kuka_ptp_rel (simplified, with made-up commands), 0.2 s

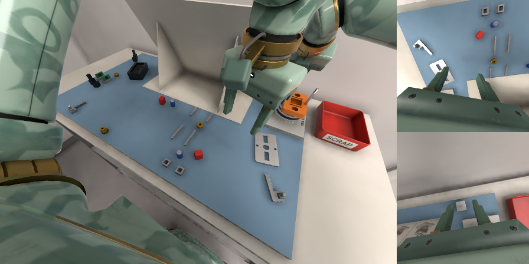R joints 126 0 -106 51 -112 84 26, 742 -14 92, 47 1 -88, 4 -100 0, 44. L joints 143 24 -99 111 153 -101 94, 438 58 123, 0 0 -100, 36 93 0, 65. Torso joints 155. Base. Head 30 52. Camera 221 38 327, 53 31 -79, 50 -86 0

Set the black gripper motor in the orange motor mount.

R: PTP_REL {A1 -1.01, A2 -1.19, A3 0.10, A4 -1.43, A5 -0.36, A6 -1.21, A7 0.51}
L: PTP_REL {A1 -0.02, A2 0.09, A3 -0.01, A4 0.05, A5 -0.03, A6 0.01, A7 -0.04}
